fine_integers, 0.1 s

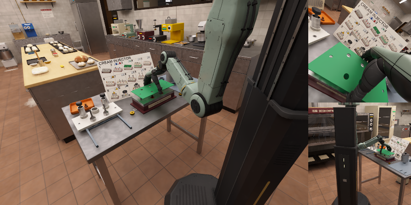R 382 -388 102, 4 -3 -100, 75 -66 5, 115, tips 20 -21 142, 27 130 146, 5 128 149, -16 132 142. Base. Camera 211 472 535, 16 -83 -53, -99 -15 -6
38199,-38827,10177,28255,12689,367,11520,2022,-2054,14246,2727,13011,14626,545,12824,14946,-1618,13209,14171,0,0,0

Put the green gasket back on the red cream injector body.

38199,-38841,10015,28256,12691,361,11520,1853,-1455,14370,2676,12097,14909,588,12087,15069,-1620,13203,14171,-4,3,-2
